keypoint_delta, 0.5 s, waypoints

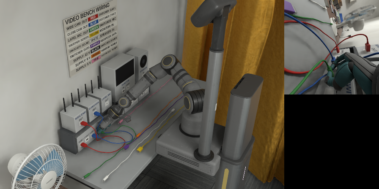R -225 1140 1478, -41 88 23, -60 -8 -80, 2, tips 15 28 91, 16 48 92, 5 37 53. Base. Camera 1174, 0 52 85, 100 0 0

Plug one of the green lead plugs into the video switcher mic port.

R489500509498499497503499504t502515491i503485490m500500500 B500500500
